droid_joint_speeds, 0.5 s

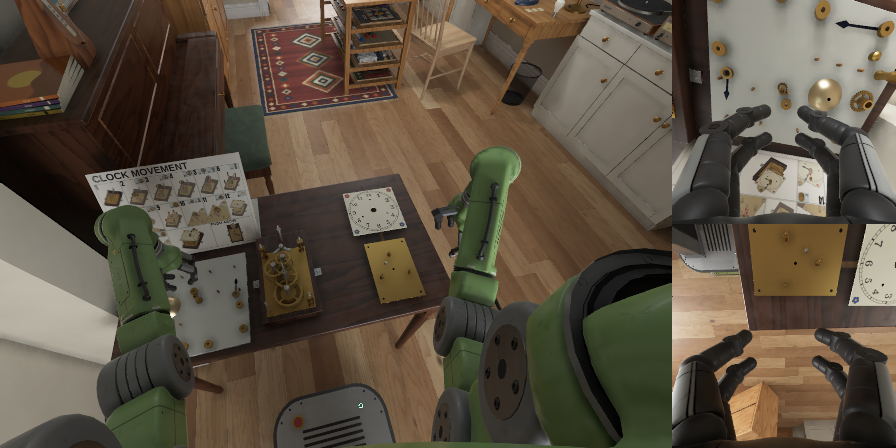R joints 30 -15 66 63 64 -152 34, 432 -398 208, 0 0 -100, 100 0 0, 69, tips 18 -43 147, 18 42 147, -18 42 147, -18 -42 146. L joints 17 -7 64 40 40 -118 -55, 511 325 123, 0 0 -100, -20 98 0, 29, tips 18 22 147, 18 -22 146, -18 -22 146, -18 22 146. Torso joints 801. Base. Camera 103 -16 856, 55 -12 -82, -21 -98 0

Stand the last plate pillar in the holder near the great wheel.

[0.00, 0.00, 0.00, 0.00, 0.00, 0.00, 0.00, 0.45, 0.000, 0.000, 0.000, 0.000, 0.000, 0.000, 0.000, 0.000, 0.000, 0.000, 0.000, 0.000, 0.56, 0.12, -0.16, -0.03, -0.05, 0.10, -0.38, 0.77, 0.000, 0.000, 0.000, 0.000, 0.000, 0.000, 0.000, 0.000, 0.000, 0.000, 0.000, 0.000, 0.000, 0.000, 0.000, 0.000]
